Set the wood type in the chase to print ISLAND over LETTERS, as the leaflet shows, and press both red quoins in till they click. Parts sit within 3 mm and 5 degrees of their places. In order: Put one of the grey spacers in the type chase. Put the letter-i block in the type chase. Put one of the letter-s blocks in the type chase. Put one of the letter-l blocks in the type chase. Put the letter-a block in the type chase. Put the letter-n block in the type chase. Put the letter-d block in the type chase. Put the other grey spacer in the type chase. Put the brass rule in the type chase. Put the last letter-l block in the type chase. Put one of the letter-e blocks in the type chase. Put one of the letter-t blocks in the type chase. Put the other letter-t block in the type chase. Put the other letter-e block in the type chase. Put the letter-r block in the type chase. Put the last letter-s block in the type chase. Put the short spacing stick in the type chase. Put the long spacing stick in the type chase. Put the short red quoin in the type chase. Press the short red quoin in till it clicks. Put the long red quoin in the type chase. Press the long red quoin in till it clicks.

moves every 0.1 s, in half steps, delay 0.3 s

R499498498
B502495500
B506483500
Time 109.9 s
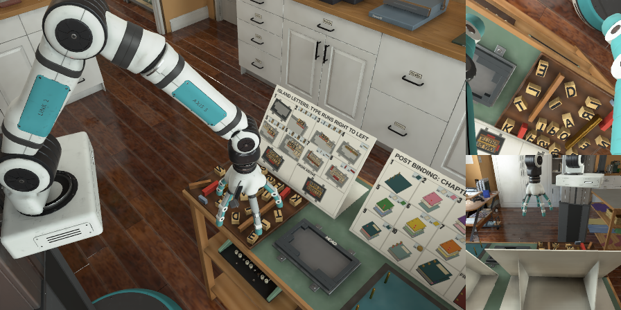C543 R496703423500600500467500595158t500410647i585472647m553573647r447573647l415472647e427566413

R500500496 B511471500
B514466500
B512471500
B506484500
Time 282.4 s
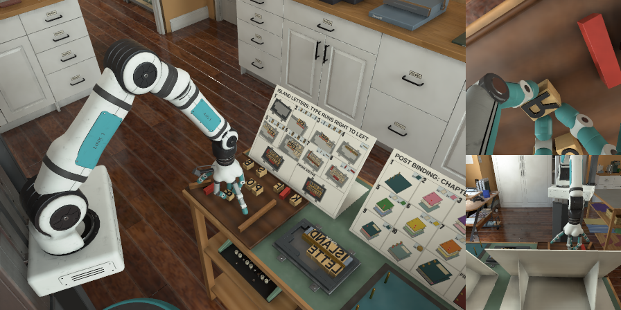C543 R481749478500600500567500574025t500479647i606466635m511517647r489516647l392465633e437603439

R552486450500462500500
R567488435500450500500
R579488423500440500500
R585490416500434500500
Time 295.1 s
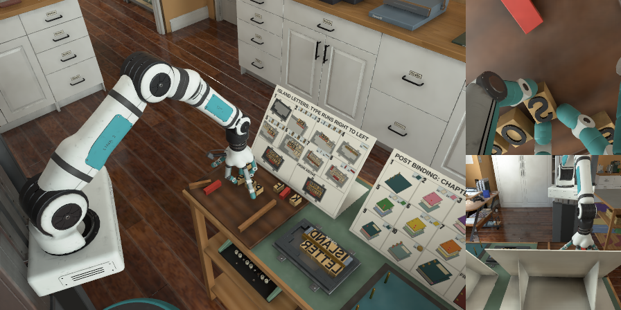C543 R491753498500600500575500566031t500477647i606466635m512518646r484521647l392464633e441616448

hold
R500498496
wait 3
Rt500502499i501499499r502498499
Rt500499500i501500500m500499500r500499500
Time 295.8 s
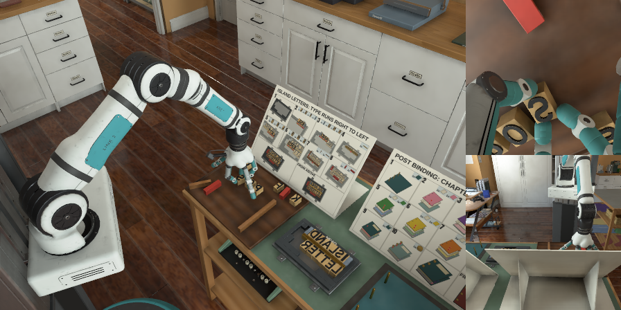C543 R491753498500600500575500566032t500477647i606466635m512518646r484521647l392464633e442616448

Rm500501500r499500500
Rt500499500m501501500r499501500
Rt500499500i499500501m501502500
Rt500499500i498500502r499501500
Rt500495500i500500501m503504500r497504500
Rt500494499i504499497m504506500r497504499l498499498
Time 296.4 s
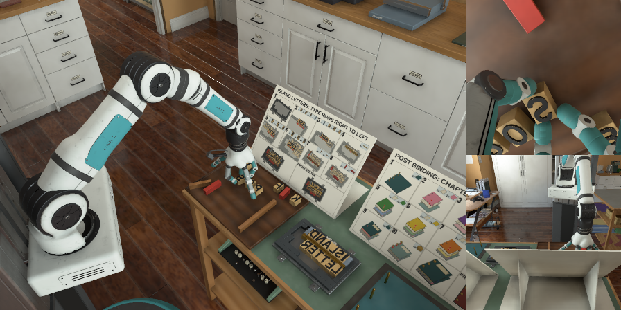C543 R491753498500600500575500566034t500475647i606466635m513519646r484522648l392464633e442616448

Ri505498495m504505500r499502499l497499497
Rl496499497
Ri504498496
hold
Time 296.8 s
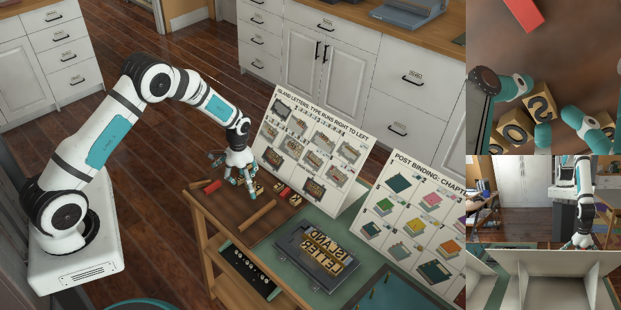C543 R491753498500600500575500566044t500470647i607465634m516523646r481525647l391464633e442616448

R499494498i502499498l498500498
R499488498t500501500
R499480498i501500499l499500499
R498474496
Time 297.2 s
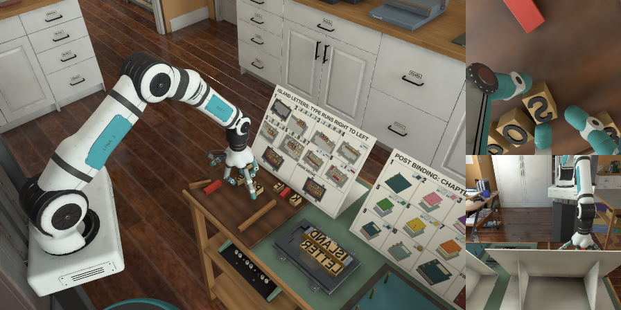C543 R491753498500600500575500566046t500469646i612463630m518525646r481525647l388463630e442616448

R498478496
R499488498
hold
hold
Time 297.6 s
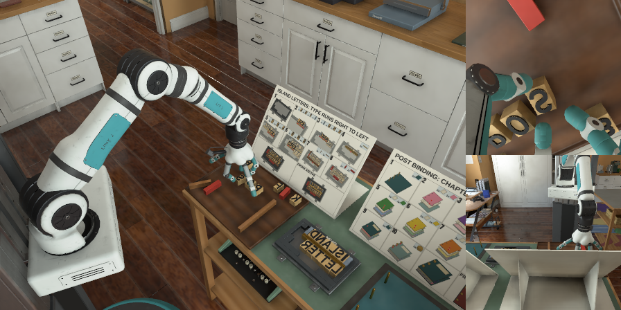C543 R491749497500600500575500566046t500470646i613463629m518525646r481525647l387463629e441613447

hold
R499496498500510500500t500503500m498497500r502497500
R498494496500522500500t500505500m497496500r503496500
R498494496500536500500r503496500
R498494496500550500500t500501500m500499500r501499500
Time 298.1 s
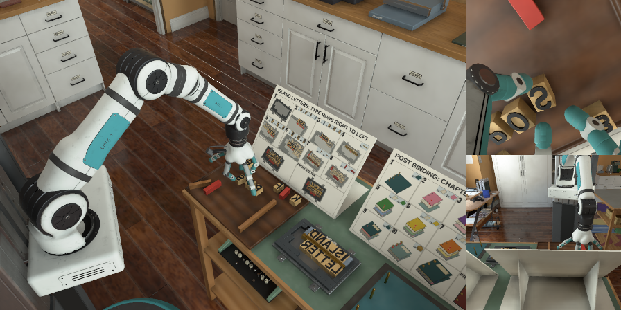C543 R491748498500600500575500566046t500470646i613463629m518525646r481525647l387463629e440613447

R498494496500566500500t500506498i498501502m497495498r504495498l502500502
R498494495500580500500t500501500i500500501m499499500r501499500l499500500
R498494495500586500500t500502499m499498499r502498499l500500501
R498492495500586500500t500506497i496501503m496495497r504494497l502501502
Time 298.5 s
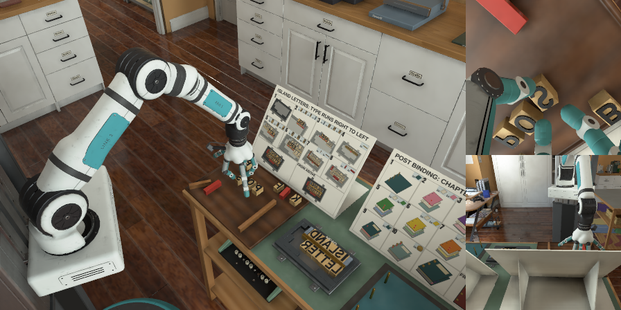C543 R491748497500600500590500544037t500474646i613463629m515522647r484522647l387463629e440612446

R498492495502586499500t500499500i500500499m500501500r500499500l500500499
R499494494502584499500t500502499i501500499m499498499r502498499l501500501
R500494496500572500500t500506498i500500499m497496498r503496498l506502505
R498494496500558500500t500508496i497501503m496494497r504494496l506502505
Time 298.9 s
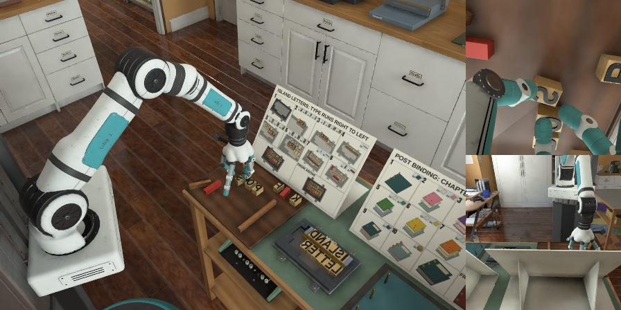C543 R491747497500600500600500491031t500477645i612464630m514519646r486519646l388464630e440611446

R497496497500542500500t500505498i495501504m497496498r503496498l506502505
R498498496500526500500t500492505i507498493m504505504r496506504l494498495
R499498498500512500500t500490505i508497493
Ri507498494r496506503
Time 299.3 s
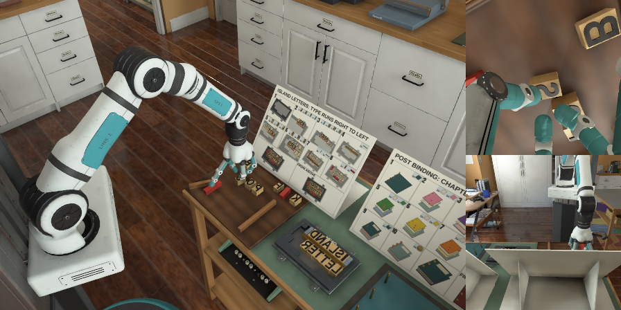C543 R491746496500600500578500438020t500483643i607465635m511515643r489515644l391465633e439611445

Ri503499497
Ri501500499
R498500496500504500500
R501510497500524500500i503499497
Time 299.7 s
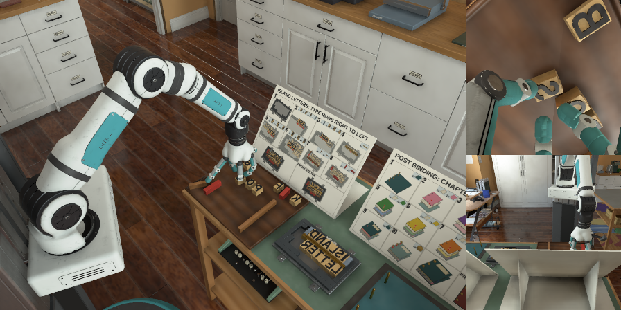C543 R491746496500600500566500425029t500477646i611464631m513518646r487518646l388464630e439611445

R501522497502540499500
R501524497502530499500
R499522498
R499514498500502500500
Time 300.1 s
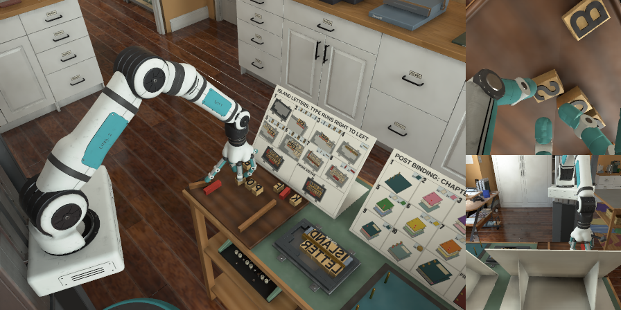C543 R491747496500600500560500420032t500476646i611464631m514519647r486519646l387463629e440611446

R499508498
R499504498m500501500
hold
hold
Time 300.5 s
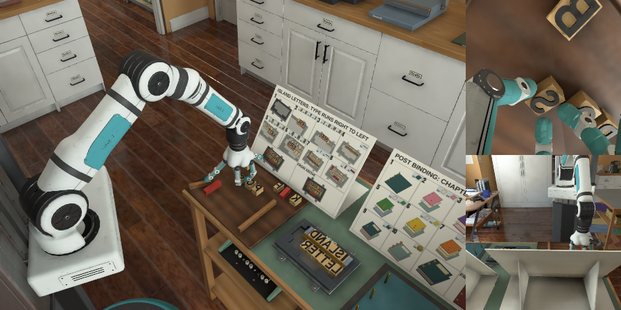C543 R491752496500600500549500413032t500476646i612464630m514519647r486519647l387463629e441614447

hold
Rt500503500i501500499m498497500r502497500
Rt500505500m497496500r503496500
Rt500505500m497496500r503496500
Rt500505500m497496500r503496500
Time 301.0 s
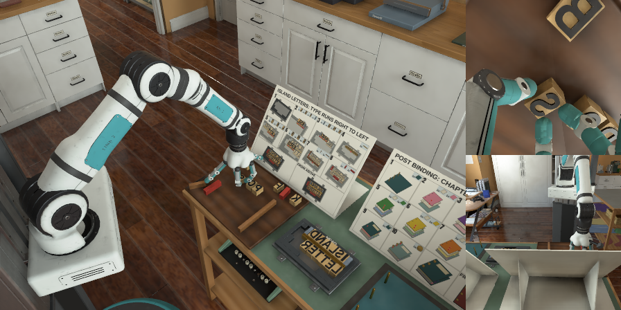C543 R491753496500600500549500413032t500476646i612464630m514519647r486519647l387463629e442615447

Rt500501500m499499500r500499500
Rt500502498i501500499m499498498r501498498l502500501
R498496496i499500500l503501502
R498488496i499500501l503501503
R499472498t500503499r500499500l504502504
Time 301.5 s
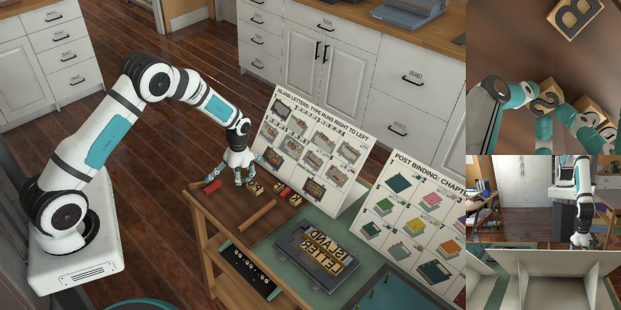C543 R491752496500600500549500413024t500480647i611464631m511516647r489516647l387463629e441615447

R499458498
R503458492
R509470481500498500500i499500500m500498500r501498499
R520478462497496499500
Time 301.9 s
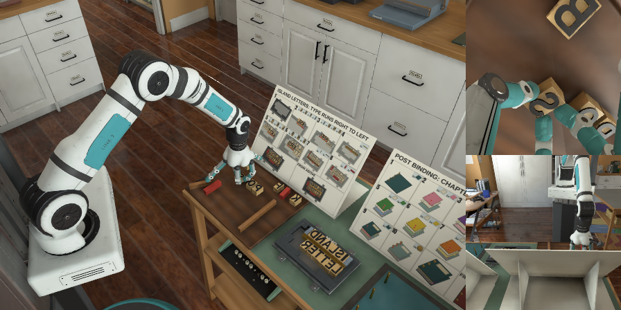C543 R491751496500600500549500413024t500480646i608465634m511516646r489516646l390464631e441613446

R532484444497496499500
R547486424497494499500i497501502
R558486406497492497500
R564488394496492495500
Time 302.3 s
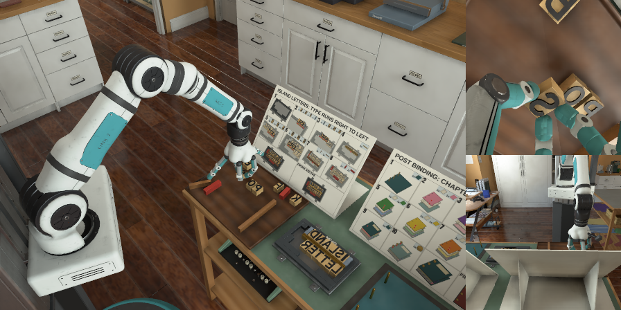C543 R494743492501600500550499413024t500480647i607465634m512516647r489516647l393466635e440609443

R565490392497492497500
R567494391497490497500
R567496391496490495500
R565498392494492496500
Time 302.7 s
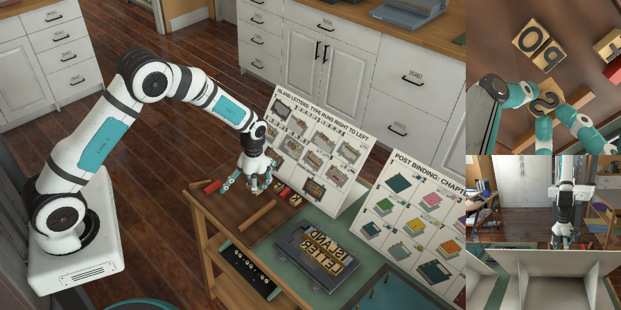C543 R504741476502600498554497416024t500480647i605466635m512516647r489516646l393466635e445606433

R566500393494492496500
R561502402497492497500
R550504416497492497500
R537508437
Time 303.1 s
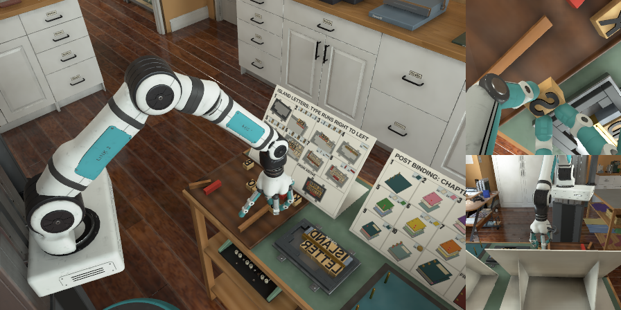C543 R521740449505600495560493420024t500480647i605466635m512516647r489516646l393466635e451606423

R525512458497498499500
R513510476497498499500
R504504489
hold
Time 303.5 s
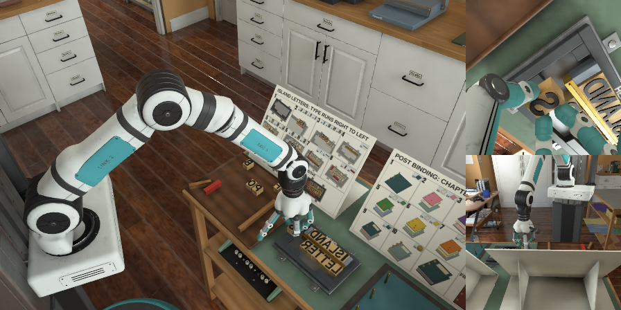C543 R532741431506600493564491424024t500480647i605466635m512516647r489516646l393466635e457610415

hold
Rr499498500
hold
R497506499498500496500
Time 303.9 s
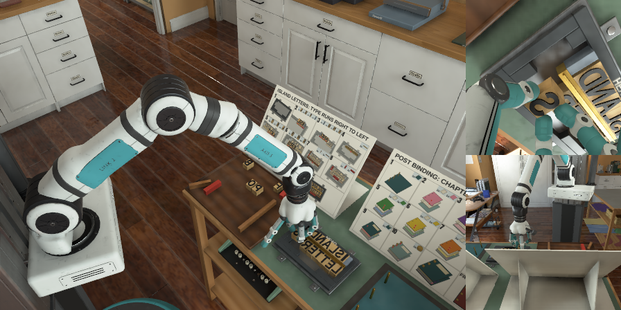C543 R534743428507599492565490424024t500480647i605466635m512516647r489516646l393466635e458611413

R496522502495502494500
R495528504493502494500
R499524503
R502516499499500498500
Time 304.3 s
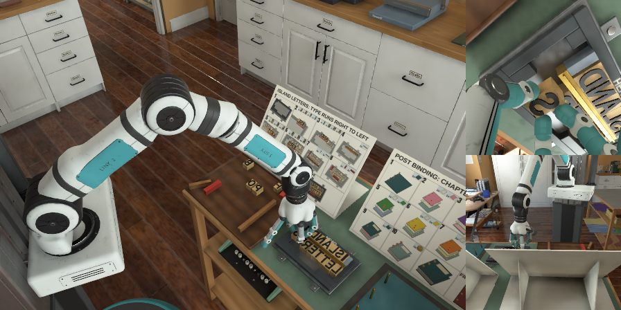C543 R534744428508599491564488424024t500480647i605466635m511516647r488516647l393466635e458611414

R499510498
R497504499r501498499
hold
hold
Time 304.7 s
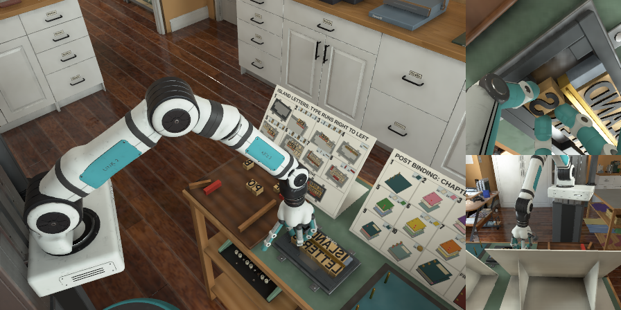C543 R535749429510599488564484424024t500480647i605466635m511516647r488516647l393466635e460614416

R499500498t500501499m500499499r500499499
Rt500499500m499500500r499500500
Rm500501500
Rm501501500r499501500
